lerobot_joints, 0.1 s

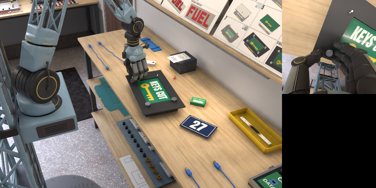R joints -31 23 -9 125 6 32 91, 530 209 79, 0 0 -100, 29 -96 0, 32, tips 0 -27 176, 30 22 177, 0 29 178, -30 22 177. Torso joints 487. Camera 98 -1019 869, 29 77 -57, 93 -37 -2
{"j1.pos": -31.4, "j2.pos": 22.7, "j3.pos": -8.7, "j4.pos": 125.3, "j5.pos": 6.3, "j6.pos": 32.3, "j7.pos": 90.9, "grip.pos": 21, "thumb_x.pos": 0.0, "thumb_y.pos": -27.1, "thumb_z.pos": 175.7, "index_x.pos": 30.3, "index_y.pos": 21.9, "index_z.pos": 177.1, "middle_x.pos": 0.0, "middle_y.pos": 28.5, "middle_z.pos": 178.4, "ring_x.pos": -30.3, "ring_y.pos": 21.8, "ring_z.pos": 177.3, "t1.pos": 487.3}

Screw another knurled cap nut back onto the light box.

{"j1.pos": -26.2, "j2.pos": 22.3, "j3.pos": -2.7, "j4.pos": 125.4, "j5.pos": 2.2, "j6.pos": 32.3, "j7.pos": 70.8, "grip.pos": 20, "thumb_x.pos": 0.0, "thumb_y.pos": -28.7, "thumb_z.pos": 175.6, "index_x.pos": 30.3, "index_y.pos": 24.7, "index_z.pos": 177.7, "middle_x.pos": 0.0, "middle_y.pos": 26.6, "middle_z.pos": 178.3, "ring_x.pos": -30.3, "ring_y.pos": 26.1, "ring_z.pos": 178.1, "t1.pos": 487.4}
